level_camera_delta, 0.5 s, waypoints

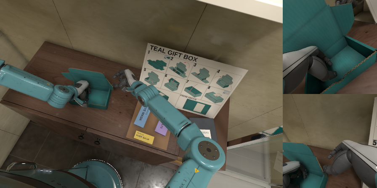R -69 678 387, -76 64 11, 14 0 99, 15, tips 14 26 124, 15 69 125, 7 43 74. L -205 780 354, 11 99 -2, -16 0 -99, 12, tips 15 -27 124, 15 -66 126, 6 -43 74. Base. Camera 797, 8 90 43, 100 -8 0

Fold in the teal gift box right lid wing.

R462500500500498500501t502498501i500500500m500499499 L498510501498500501506t499500500i498488502m500500500 B500500500
